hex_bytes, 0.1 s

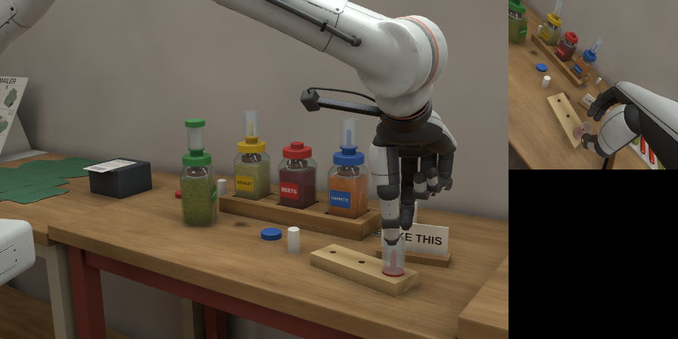R 201 292 827, 2 100 3, 36 -4 93, 41, tips 21 35 176, 33 97 178, 9 98 178, -14 57 94, -30 56 85. Base. Camera 393, -1 24 97, 100 3 0

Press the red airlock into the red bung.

8087FE847800800800B28800800800800800800800800800800800800800800800800800800
